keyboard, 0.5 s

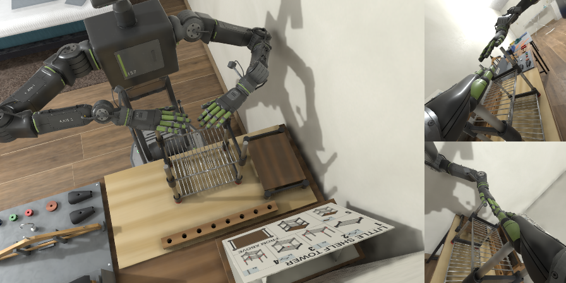R -170 889 534, 48 88 -1, 88 -48 -2, 28, tips 56 104 75, 26 140 101, 4 154 102, -17 142 101, -40 122 85. L 12 923 591, -32 89 -32, 67 45 59, 29, tips 56 -104 74, 27 -144 97, 4 -153 102, -17 -145 97, -40 -122 85. Base. Camera 1208, -1 88 47, 100 1 0

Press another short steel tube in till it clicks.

R> d5 r10 s14 e2 L> d5 r19 s2 k1 q1 l1
